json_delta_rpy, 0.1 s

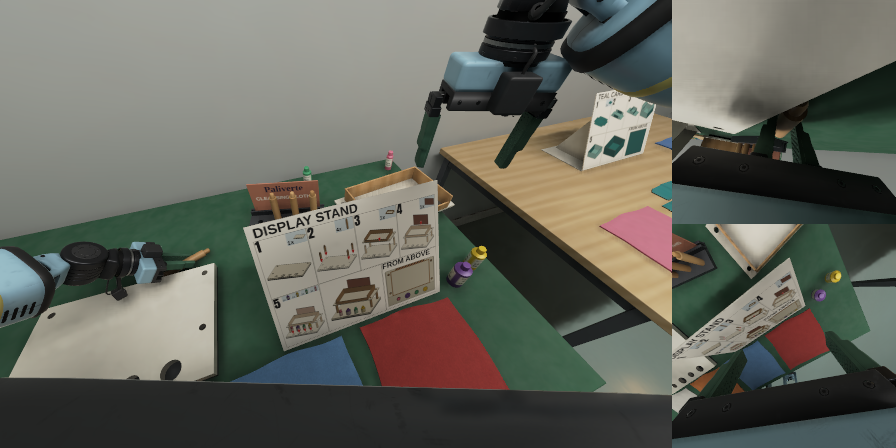R 458 -177 1193, 0 0 -100, 0 -100 0, 110. L 511 442 816, 50 -51 -70, 72 70 0, 21. Base. Camera 162 2 1371, 67 1 -74, 2 -100 0

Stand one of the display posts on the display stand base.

{"left": {"position": {"x": -0.1, "y": -0.1, "z": 2.0}, "grip": 0.00}}
